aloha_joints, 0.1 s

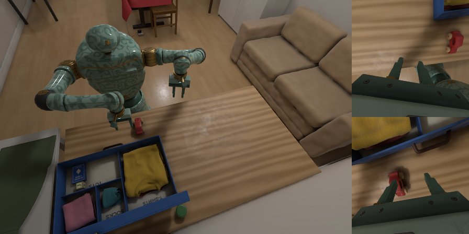R joints 126 14 -95 94 -114 106 51, 539 -11 886, 10 -1 -99, -8 -100 0, 71. L joints 126 70 -74 116 156 -135 81, 479 324 980, 15 -8 -99, -34 -94 2, 38. Torso joints 135. Base. Camera 1040 103 1677, -51 20 -84, 31 95 4
[2.194, 1.221, -1.284, 2.032, 2.725, -2.349, 1.408, 0.35, 2.201, 0.240, -1.652, 1.646, -1.984, 1.855, 0.884, 0.65, 0.135, 0.000, 0.000, 0.000]

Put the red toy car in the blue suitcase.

[2.194, 1.222, -1.284, 2.033, 2.725, -2.348, 1.407, 0.35, 2.170, 0.157, -1.632, 1.662, -1.999, 1.844, 1.000, 0.67, 0.135, 0.000, 0.000, 0.000]
